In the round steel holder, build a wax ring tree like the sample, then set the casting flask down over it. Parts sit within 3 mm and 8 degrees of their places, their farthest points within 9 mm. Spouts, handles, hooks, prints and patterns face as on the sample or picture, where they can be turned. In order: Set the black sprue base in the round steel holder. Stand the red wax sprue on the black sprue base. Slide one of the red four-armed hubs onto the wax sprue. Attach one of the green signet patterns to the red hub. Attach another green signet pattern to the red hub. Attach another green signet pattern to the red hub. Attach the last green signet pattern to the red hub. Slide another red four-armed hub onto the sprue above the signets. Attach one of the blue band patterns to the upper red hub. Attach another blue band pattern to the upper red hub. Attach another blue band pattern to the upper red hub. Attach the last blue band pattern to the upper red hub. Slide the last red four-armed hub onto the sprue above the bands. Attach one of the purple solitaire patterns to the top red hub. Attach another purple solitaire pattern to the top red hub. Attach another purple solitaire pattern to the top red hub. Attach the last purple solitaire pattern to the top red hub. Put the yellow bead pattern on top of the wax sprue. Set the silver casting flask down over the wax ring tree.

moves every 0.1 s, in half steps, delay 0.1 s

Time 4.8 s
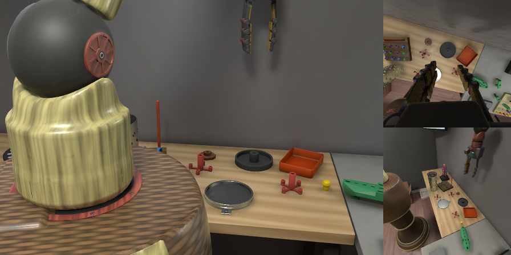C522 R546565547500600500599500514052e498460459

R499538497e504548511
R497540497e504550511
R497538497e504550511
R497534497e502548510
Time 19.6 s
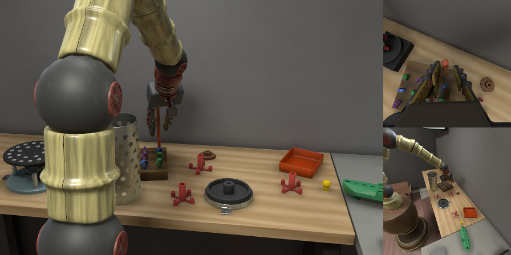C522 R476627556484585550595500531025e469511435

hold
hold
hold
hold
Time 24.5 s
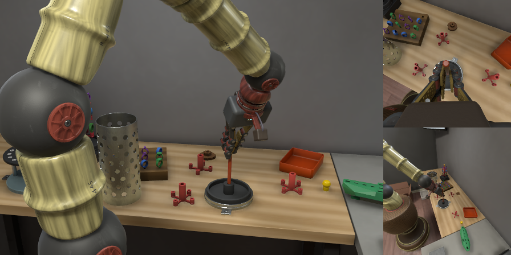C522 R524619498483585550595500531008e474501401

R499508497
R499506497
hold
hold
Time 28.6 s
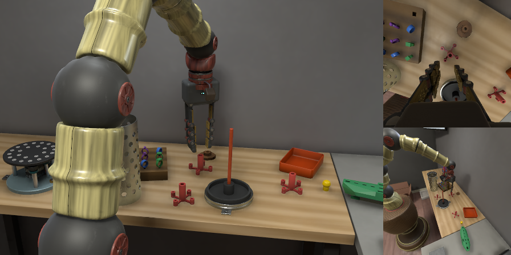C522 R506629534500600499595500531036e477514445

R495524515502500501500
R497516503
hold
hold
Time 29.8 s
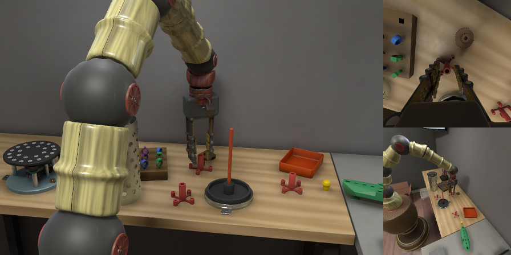C522 R507643537500600500595500531036e479520451

hold
R499496497501500498473
hold
R499496497500500500500
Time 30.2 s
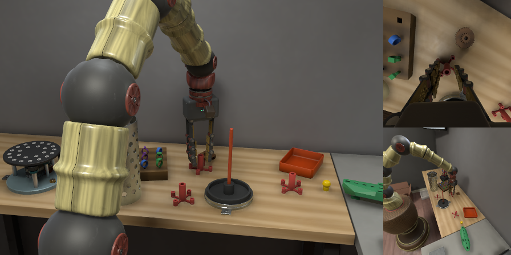C522 R507643537501600500595499531036e479520450

hold
hold
hold
hold
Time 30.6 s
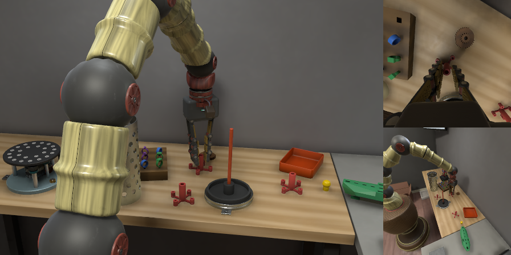C522 R507643537500600500595500531016e479520450

hold
hold
hold
R497476497
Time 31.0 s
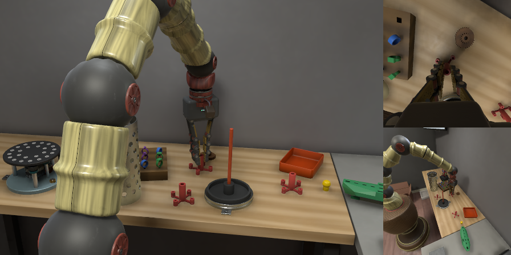C522 R507643537500600500595500531015e479520450

R499452493
R505426483
R512414468500498500500
R517406457500496500500
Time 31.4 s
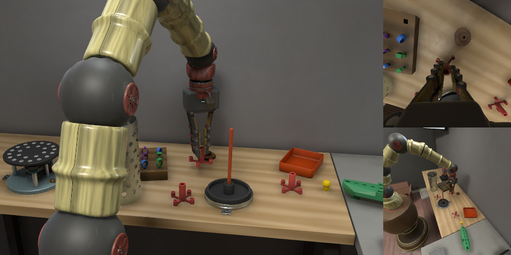C522 R508632535501600501595499531015e478514443

R519404452500494500500
R517402451498494499500
R516404448497494501500
R518408445497492501500
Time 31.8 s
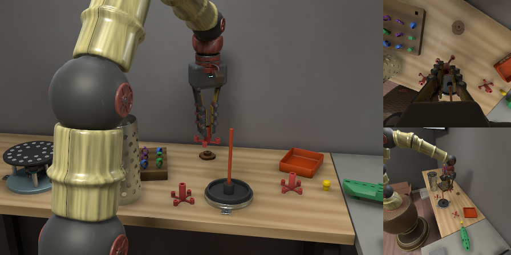C522 R512611525500600501594499535015e476506430

R521412439498492499500
R526420431498494499500
R533430427498494499500
R534444430498494499500
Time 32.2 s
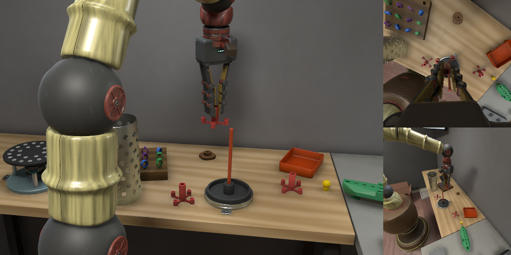C522 R517594511500600501592499540015e473500416

R531458439498496499500
R525478454
R516492468
R508500482
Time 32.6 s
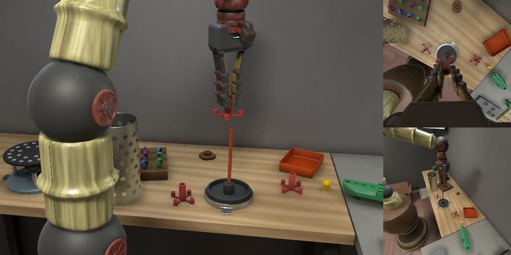C522 R524587500500600501591500542015e472498410

R501498492
hold
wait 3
R497498497
hold
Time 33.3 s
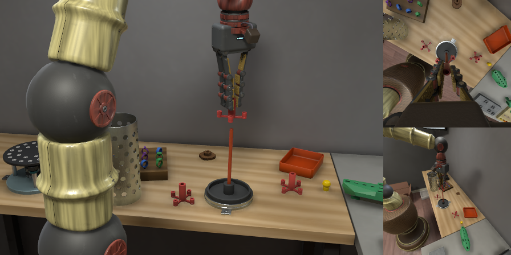C522 R524587499500600500591500542015e472498409

R497496497
hold
hold
R500506496500498500500
R500514496500496500500
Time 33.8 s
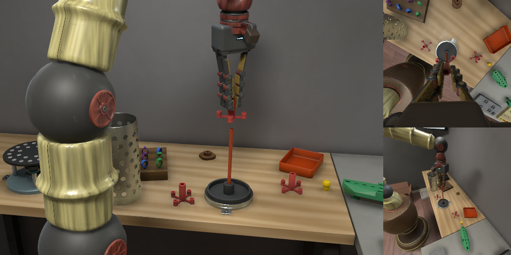C522 R524588498500600500590500543015e472498409

R500520496
R499520497
R497516497
R497512497
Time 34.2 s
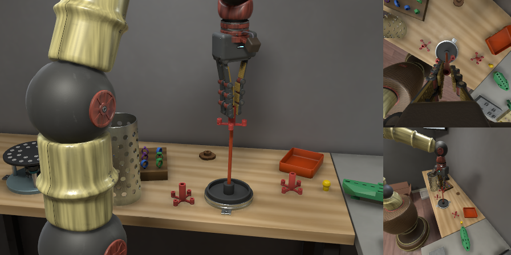C522 R524592498500600500590500544015e473498410

R499510497
R499510497
R499508497
R499508497
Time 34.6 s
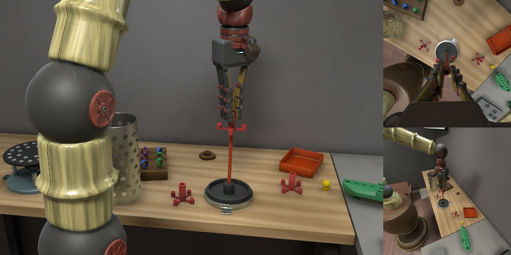C522 R524595498500600500590500544015e473498410

R498506499
hold
hold
R497500497
R497504497
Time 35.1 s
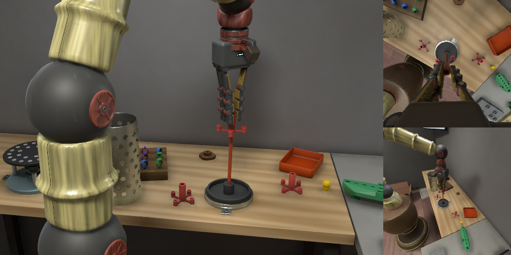C522 R524596498500600500590500544015e473499411

R497520497
R499540497
R498556499
R498562499
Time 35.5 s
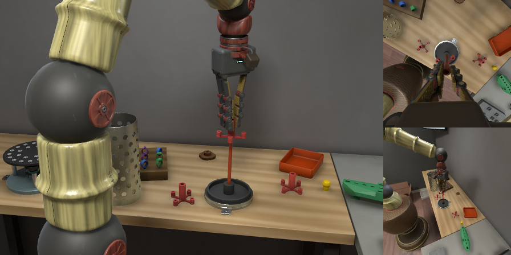C522 R524603498500600500590500544015e474500412

R496566498
R497566497
R497566497
R497564497
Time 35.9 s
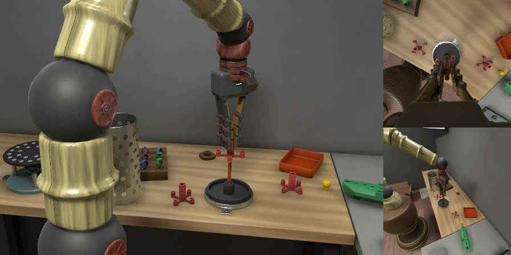C522 R524616498500600500590500544015e476502416

R496564498
R497562497
R497550497
R497536497
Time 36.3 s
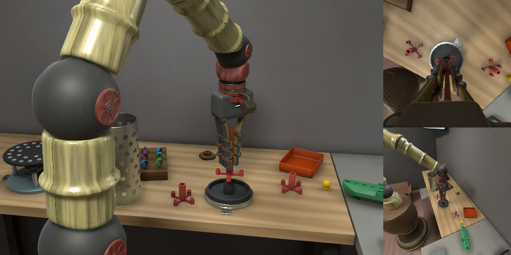C522 R524629499500600500590500544015e479505421

R497528497
R497522497
R499512497
hold
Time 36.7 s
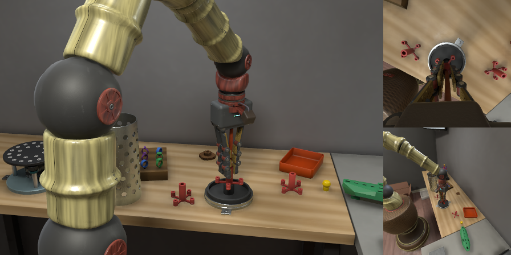C522 R524632498500600500590500544015e480506422

hold
R497502497500500500514
R497500497
R497498497
hold
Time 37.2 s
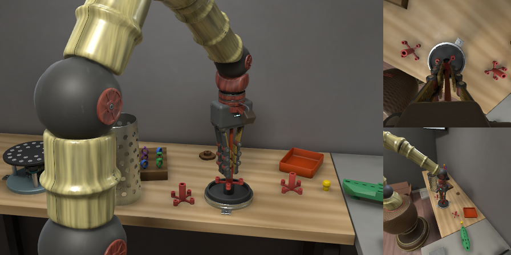C522 R524632498500600500590500544015e480505422

hold
hold
hold
hold
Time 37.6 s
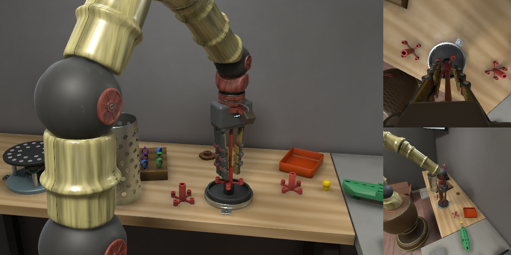C522 R524632498500600500590500544029e480505422

R499476497
R498458499500498500500
R491456505502486501500
R482468512504472502500
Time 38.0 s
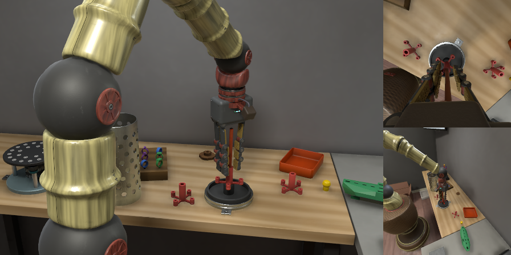C522 R524627499500600500589500546030e478504420

R475478517505466502500
R471486520505464504500
R470492519505464504500
R470494519505464504500
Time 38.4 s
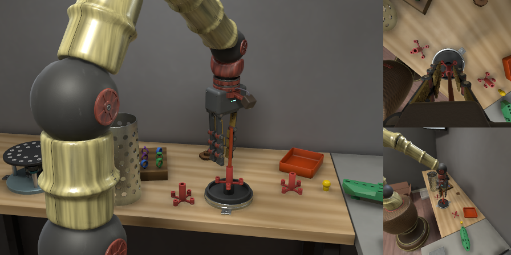C522 R518623503497600503574500567030e477503420

R469496517505464504500
R469498517505464504489
R469500517502464505500
R468500518502464505500
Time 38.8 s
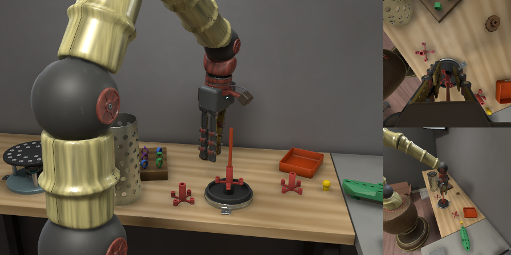C522 R512623507493600505553500585030e476504422

R468500518502464505500
R469500517504466506500
R468502514504466506500
R468502514502464505500
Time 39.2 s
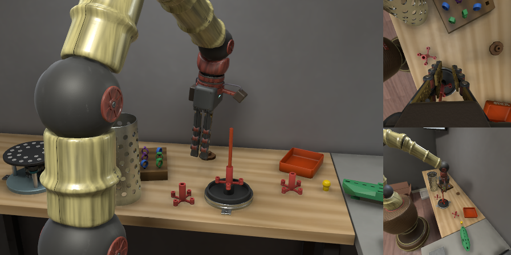C522 R505624512488599504529500596019e476505425

R467502516502464505500
R469502517502464505500
R469504517499464506500
R467502516499466506500
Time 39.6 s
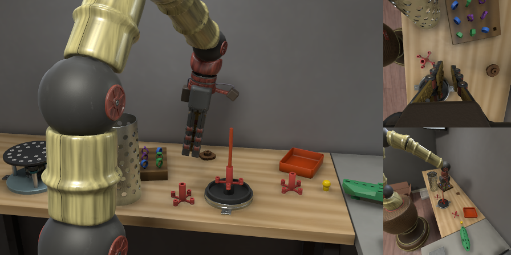C522 R498626515483599500501500600019e476507430

R468504514499466506500
R468502514499464506500
R469500515499464506500
R469502517499464506500
